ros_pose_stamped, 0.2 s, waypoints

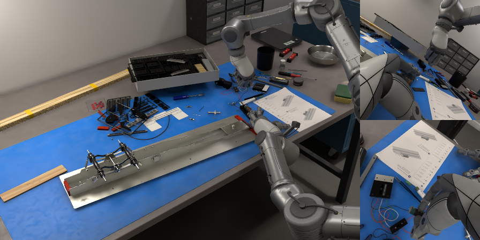R 338 -737 817, 10 -44 -89, -48 77 -43, 1, tips 18 38 122, 19 65 123, 7 47 72, -11 45 64. L 279 -511 787, -60 -74 -30, -73 66 -17, 104, tips 9 10 133, 25 -112 135, 6 -113 135, -11 -113 131. Camera 827 716 1696, -13 -81 -57, -98 18 -2
right_pose: {position: {x: 0.3379, y: -0.7375, z: 0.8168}, orientation: {x: 0.251, y: -0.940, z: 0.232, w: 0.008}}
right_gripper: {position: 0.0015}
right_thumb: {thumb_x: 0.0177, thumb_y: 0.0383, thumb_z: 0.1222}
right_index: {index_x: 0.0186, index_y: 0.0649, index_z: 0.1235}
right_middle: {middle_x: 0.0070, middle_y: 0.0471, middle_z: 0.0720}
right_ring: {ring_x: -0.0108, ring_y: 0.0447, ring_z: 0.0639}
left_pose: {position: {x: 0.2794, y: -0.5112, z: 0.7869}, orientation: {x: 0.281, y: -0.755, z: 0.301, w: 0.510}}
left_gripper: {position: 0.1037}
left_thumb: {thumb_x: 0.0087, thumb_y: 0.0101, thumb_z: 0.1330}
left_index: {index_x: 0.0249, index_y: -0.1124, index_z: 0.1349}
left_middle: {middle_x: 0.0065, middle_y: -0.1126, middle_z: 0.1353}
left_ring: {ring_x: -0.0114, ring_y: -0.1132, ring_z: 0.1315}

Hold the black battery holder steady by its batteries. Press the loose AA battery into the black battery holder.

right_pose: {position: {x: 0.3381, y: -0.7233, z: 0.8154}, orientation: {x: 0.173, y: -0.958, z: 0.226, w: 0.029}}
right_gripper: {position: 0.0004}
right_thumb: {thumb_x: 0.0177, thumb_y: 0.0408, thumb_z: 0.1213}
right_index: {index_x: 0.0195, index_y: 0.0612, index_z: 0.1221}
right_middle: {middle_x: 0.0069, middle_y: 0.0470, middle_z: 0.0731}
right_ring: {ring_x: -0.0108, ring_y: 0.0443, ring_z: 0.0653}
left_pose: {position: {x: 0.2795, y: -0.5112, z: 0.7840}, orientation: {x: 0.287, y: -0.754, z: 0.295, w: 0.513}}
left_thumb: {thumb_x: 0.0088, thumb_y: 0.0099, thumb_z: 0.1331}
left_ring: {ring_x: -0.0164, ring_y: -0.1110, ring_z: 0.1323}
